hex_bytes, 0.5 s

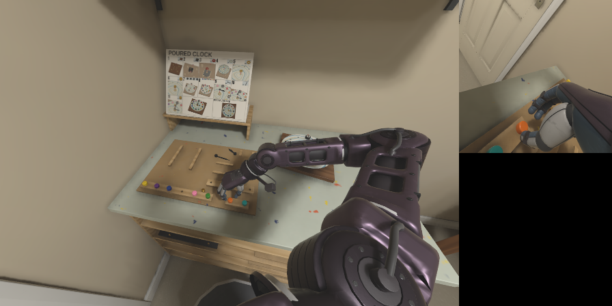R 3 475 282, -7 100 -1, -99 -7 -14, 25, tips 13 20 105, 20 58 105, 6 58 105, -9 34 55, -18 33 50. Base. Head -34 44. Camera 530, 0 69 72, 100 0 0

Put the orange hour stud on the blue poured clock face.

8078018C5800800800B408008238007FF7DA8008007E0800800800800800800800800800800800800
